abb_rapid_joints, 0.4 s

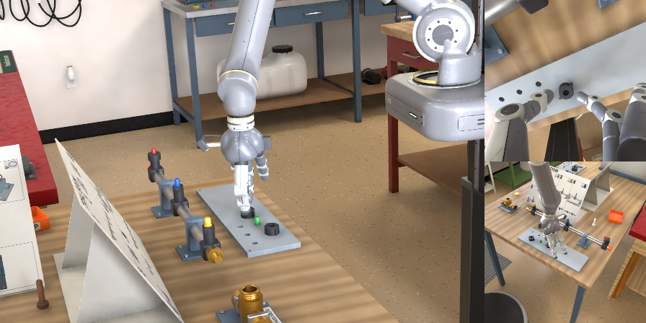R joints 28 42 4 121 -14 20 89, 462 -181 54, 0 0 -100, -34 -94 0, 40, tips 0 -33 176, 30 122 159, 0 31 178, -30 125 157. Torso joints 909. Base. Camera 786 1535 735, -17 -93 -32, -98 21 -7
MoveAbsJ [27.7,42.1,3.8,121.1,-14.0,19.6,88.6], vmax, fine, tool0;
g_MoveTo 40.5;
Set_thumb [0.0,-33.3,175.9];
Set_index [30.3,122.2,159.3];
Set_middle [0.0,30.5,177.8];
Set_ring [-30.3,124.7,157.1];
Set_torso [908.6];
Set_base [0.0,0.0,0.0];

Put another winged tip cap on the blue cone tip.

MoveAbsJ [27.2,44.6,3.2,120.4,-13.4,17.4,89.2], vmax, fine, tool0;
g_MoveTo 41.0;
Set_thumb [0.0,-32.9,175.8];
Set_index [30.3,125.7,155.9];
Set_middle [0.0,30.6,177.8];
Set_ring [-30.3,124.7,157.3];
